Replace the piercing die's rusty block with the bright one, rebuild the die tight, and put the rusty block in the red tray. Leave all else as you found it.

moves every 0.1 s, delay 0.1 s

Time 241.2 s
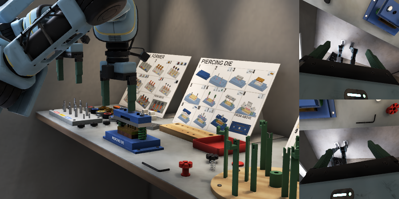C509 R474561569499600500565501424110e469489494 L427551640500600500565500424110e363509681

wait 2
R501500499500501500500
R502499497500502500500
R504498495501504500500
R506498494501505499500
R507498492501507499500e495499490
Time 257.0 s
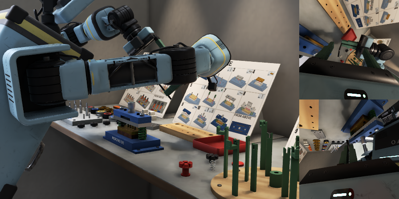C509 R510560633428564525467500406005e514530550 L504538641561577479573436475090e419514707

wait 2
L499503498499500500460
L496507496499501499460
L493513493499501499460
L492518490499501499467
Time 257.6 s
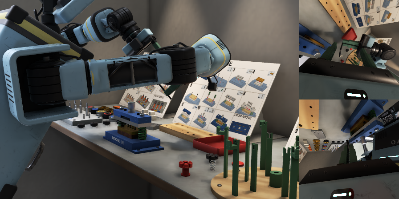C509 R510560633428565525467500406005e514529550 L503540640561576478572435475066e419515708

L496521489
L501523489500501500500
L506521491
L509517493500501500500
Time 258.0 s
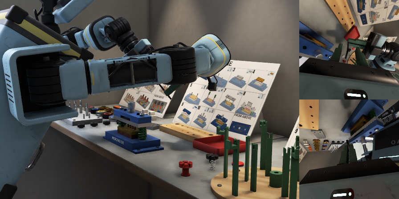C509 R510560633428565525467500406005e514529550 L502549635561576477571435474040e420519708

L509512496
L506508498
L503504499
hold
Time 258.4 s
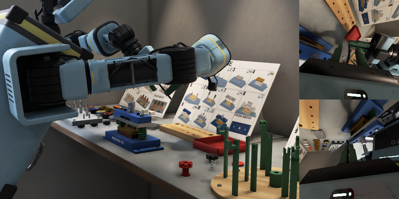C509 R510560633428565525467500406005e514529550 L505554634561576476571435474040e423522707

hold
hold
L500499500500500500460
hold
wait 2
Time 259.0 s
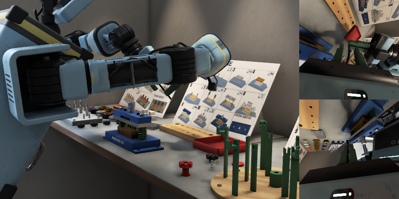C509 R510560633428565525467500406005e514529550 L505554634561576476571435474026e424522707

hold
L500500500
hold
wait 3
R500500500500500500540
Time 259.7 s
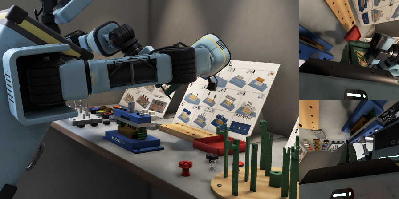C509 R510560633428565525467500406005e514529550 L505554634561576476571435474004e424522707

R500500500500500500540
R500500500500500500534
hold
hold
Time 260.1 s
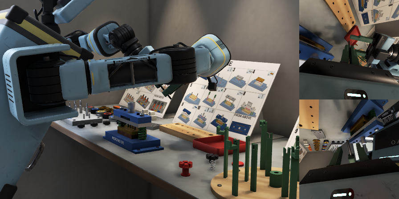C509 R510560633428565525467500406048e514529550 L505554634561576476571435474004e424522707

hold
R501498499 L498498501
R504495498500499500500 L494494504e493495503
R505492496501498497500 L488491510502502501500e486492507
R501492495502495492500 L481490520505505502500
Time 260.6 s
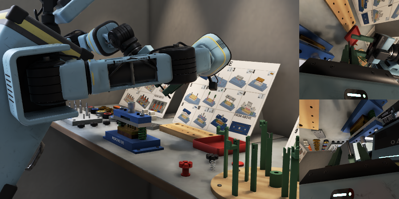C509 R511559632428565525467500406048e514529550 L504553634561576476571435474004e422521707

R494494494504492486500 L475491530508508504500
R484498494505488481500 L470496541510511506500
R477500494505485478500 L468500547512513507500
R473502495504483477500e497477491 L468502551513515508500e464502513
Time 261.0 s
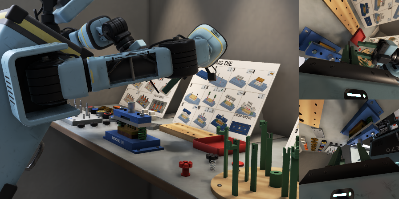C509 R508557630438576521479510403048e515524546 L494550647555581478570442459004e411520713

R471503496503482477500 L468504552514516509500e465503511
R471503496501481477500 L469504550513517509500e470504508
R471503495500481478500 L473504544513519510500e478501505
R471502495499480478500 L478503535513520511500
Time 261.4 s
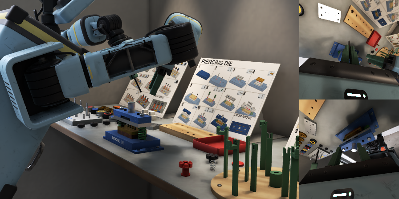C509 R496558628464592512511517402048e513514544 L481551668540590484563460434004e396521718

R473502495498481480500 L484502524513523512500
R476502496497483482500 L489502513513525514500
R482501497497486486500 L494502506512525515500
R488500498497490491500 L496501503510524514500
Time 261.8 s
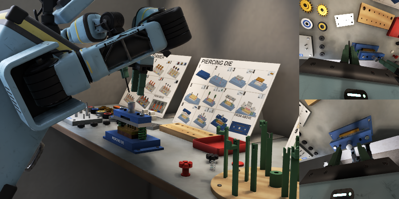C509 R484559626491600503541506409048e508505549 L473552679520598491542483411004e396520717

R493500499498495495500 L498500501507519511500
L498500501505513508500
L499500501502507504500
hold
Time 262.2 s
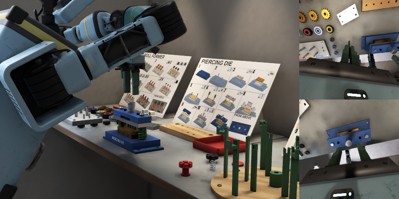C509 R481559625500600500550500413048e505502552 L472552680501600499516499401004e404518715

L500500500500500500500
hold
hold
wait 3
R500503500
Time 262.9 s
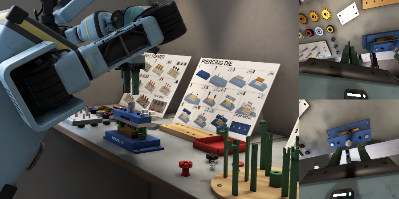C509 R481559625500600500550500413048e505502552 L471552680500600500514500401004e405518714

R500507500
R500512500500499500500
R500516500e502505501
R500520500e503507501
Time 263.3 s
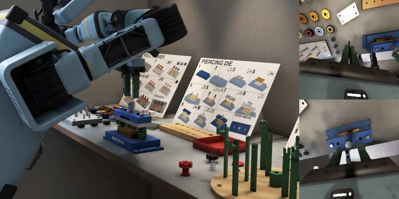C509 R481563625500600500550500414048e506503552 L471552680500600500514500401004e405518714

R500522501e503508502
R500520501
R500517500500499500500
R500511500
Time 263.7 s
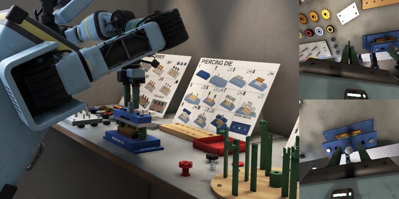C509 R481572625500600500551500414048e507506554 L472552680500600500514500401004e405518714

R500507500
hold
hold
hold
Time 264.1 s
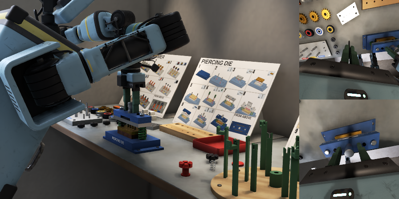C509 R481574625500600500551500414048e508508554 L471552680500600500514500401004e405518714

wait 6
R500500500500500500460
R500500500500500500460
R500500500500500500460
R500500500500500500472
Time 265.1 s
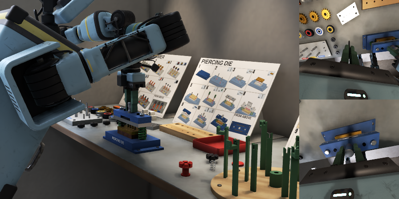C509 R481574625500600500551500414025e508508554 L471552680500600500514500401004e405518714

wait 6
R500498500
R500496500
R500490500
R500482500
R500469500
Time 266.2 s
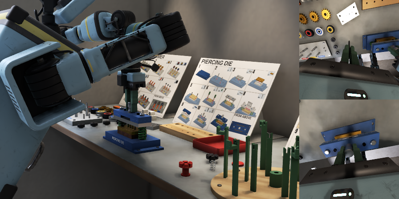C509 R481574625500600499551499414024e508508554 L472552680500600499514499401004e405518714

R499461500 L499499498
R500450498e493479493 L499499494500502500500
R502450495e493478490 L499499488500505500500
R507458488e497482483 L500499477501510500500
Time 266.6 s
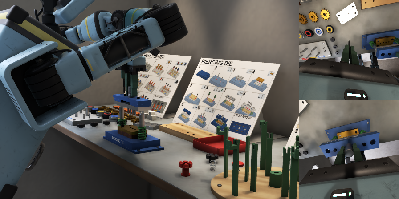C509 R481558625500600499551500414024e506503552 L472552679500600499512499401004e405518714

R512472478e503490475 L500499465501514500500
R519485467e508497464 L500499454500518500500
R523496458e511502456 L500499447499521500500e526491484
R525502454e511507451 L500499444500522500500e530490481
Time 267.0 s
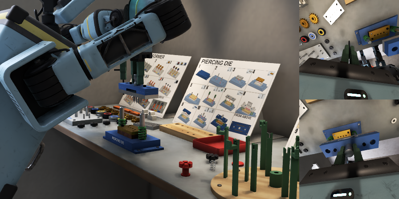C509 R487550614500600500552500414024e507499542 L472552663500600500490500401004e412516711

R526503453e509509449 L500499444500522500500e533491478
R526504453e506511449 L500505449500521500500e531496479
R526504453e502512449 L500510456499518500500e528500480
R526505453e499514450 L499518467499514500500e522506485
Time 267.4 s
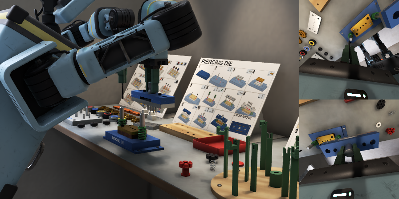C509 R499554594500600500552500414024e512504520 L472553640500600500459501409004e426512702

R526505454e496514451 L499524478500509500500e515510491
R524507457e494516455 L499526489500504500500
R521510462e493516461 L499524496
R515514471e494515471 L499517500
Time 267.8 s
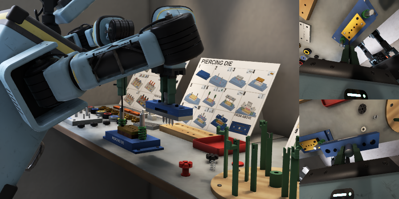C509 R510560574500600500552500414024e511511499 L472563632500600500449500414004e433515698

R510515481e495510481 L500509501
R504512490e498508491 L499504501
R501506497e500505497
R499500501
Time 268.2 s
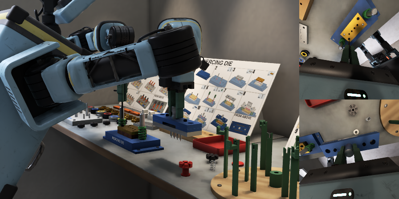C509 R515568567500600500551500414024e509517490 L473567632500600500449500414004e433518698

R499496501
hold
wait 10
R498493500 L498499500
hold
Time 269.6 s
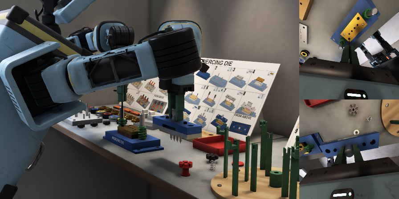C509 R515569567500600500551500414024e509518490 L472567632500600500449500414004e433518698

hold
hold
L499504500
L499508499
L499510499500499500500
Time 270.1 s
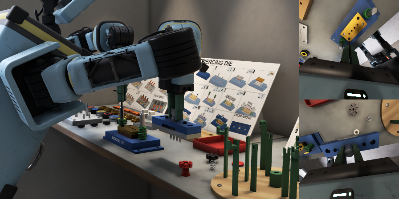C509 R514569567500600500551500414024e509518490 L472567632500600500449500414004e433519699

L500510500
L499509500
L499506500
L499504500
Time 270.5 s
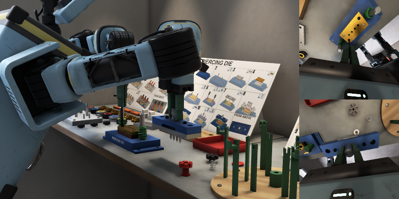C509 R514569567500600500551500414024e509518490 L472572631500600500450500414004e434521699

L499504500
L499504500
L499504500500498500500
L499503500500488500500
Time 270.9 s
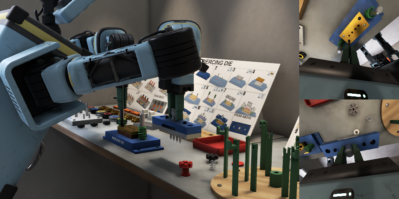C509 R514569567500600500551500414024e509518490 L472573632500600500450500413004e434522699

L499501500499478500500
L499501500499473500500e498494500
L499501500500471500500
L499501499500471500500
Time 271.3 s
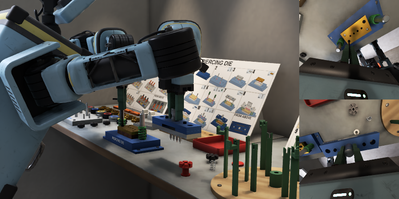C509 R514569567500600500551500414024e509518490 L472574632500600500474500403004e434521699

L499501500500472500500
L498501500499472500500
L498501500499473500500
L499501500500483500500
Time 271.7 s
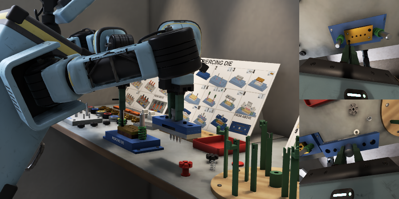C509 R514569567500600500551500414024e509518490 L472574632501600500516500401004e433519699

L499501499500494501500
hold
hold
L498501500499478500500e498493499
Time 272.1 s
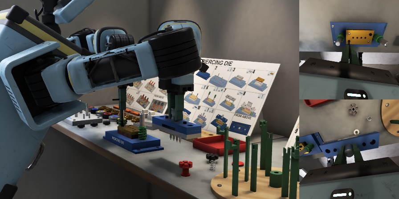C509 R514569567500600500551500414024e509518490 L473574632500600500531500405004e433519699

L498501500499455500500
L498501499500446500500
L498501499500446500500
L498501499499446501500e498489497
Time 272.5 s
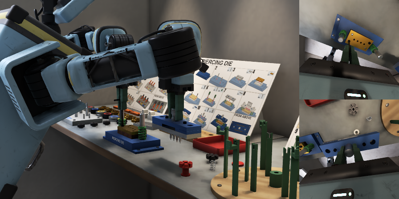C509 R514569567500600500551500414024e509518490 L472574632501600500574500433004e433516698

L498501500499446501500
L498501499499446500500
L498501499500446500500
L499501499500446501500e498488497
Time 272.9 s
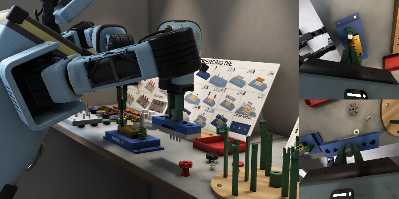C509 R514569567500600500551500414024e509518490 L472574632501600500600499506004e432512698

L499501499499446501500
L498501499499446500500
L498501499500446500500e498489496
L498501499500446500500
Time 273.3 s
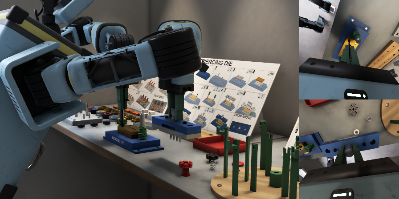C509 R514569567500600500551500414024e509518490 L472574632501600500565500576004e431507696

L498501499499446501500
L498501499499446501500e497487495
L498501499499446501500
L498501499500446500500
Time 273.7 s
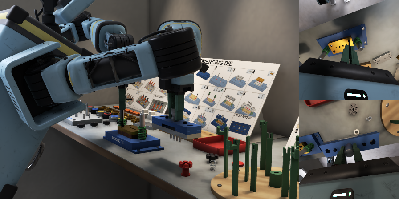C509 R514569567500600500551500414024e509518490 L473574632501600500490500599004e429502694

L498501499500446500500e497485492
L498501499499446501500
L498501499499445501500
L498501499499446501500
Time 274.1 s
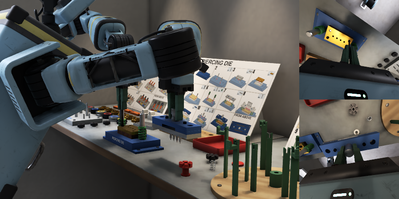C509 R514569567500600500551500414024e509518490 L472574632501600500421500562004e428495691

L498501499499450500500e497486490
L498497499499468500500
L499494499499492501500e500504504
L499494499500522501500e508532519
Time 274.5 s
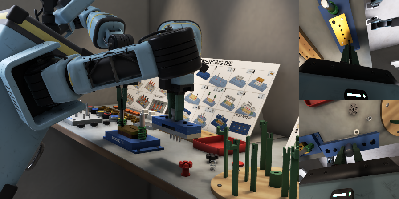C509 R514569567500600500551500414024e509518490 L472574632501600500400501499004e426490688

L499497500500546500500e511545524
L500500502500556499500
L500499501500558500500
L499499500500558500500
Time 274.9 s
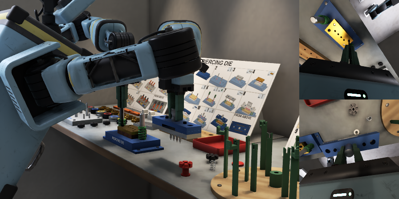C509 R514569567500600500551500414024e509518490 L472572632500600500414500551004e429503695

L499500500500557500500e502510504
L499500500500557499500
L499500500500558499500
L499500500500558500500
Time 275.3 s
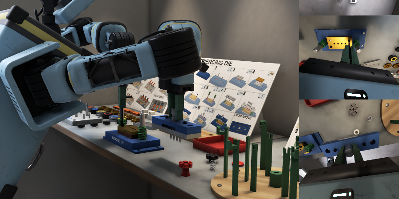C509 R514569567500600500551500414024e509518490 L472572632500600500481500598004e431509697

L499500500500557500500e503511502
L499500500500557500500
L499499500500558500500e503510501
L499500500500558500500
